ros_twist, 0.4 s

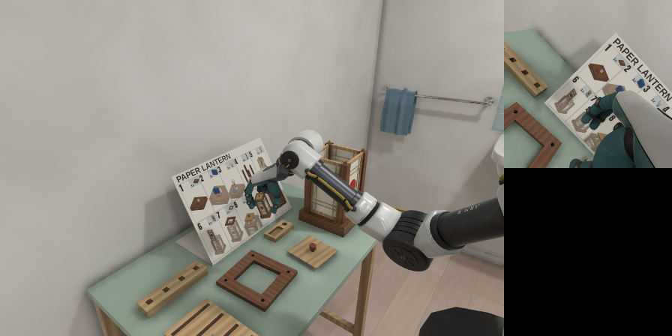R 579 -374 214, 5 0 -100, 100 7 5, 49, tips 15 15 124, 24 79 126, 7 79 126, -10 40 66, -22 39 60. Base. Camera 169 326 714, 48 -77 -43, -85 -52 -4

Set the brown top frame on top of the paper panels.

twist: {linear: {x: -0.091, y: 0.080, z: -0.189}, angular: {x: 0.01, y: 0.05, z: -0.21}}
gripper: {position: 0.049}
thumb: {thumb_x: 0.000, thumb_y: 0.000, thumb_z: 0.000}
index: {index_x: 0.000, index_y: 0.000, index_z: 0.000}
middle: {middle_x: 0.000, middle_y: 0.000, middle_z: 0.000}
ring: {ring_x: 0.000, ring_y: 0.000, ring_z: 0.000}
little: {little_x: 0.000, little_y: 0.000, little_z: 0.000}
cmd_vel: {linear: {x: 0.000, y: 0.000}, angular: {z: 0.000}}
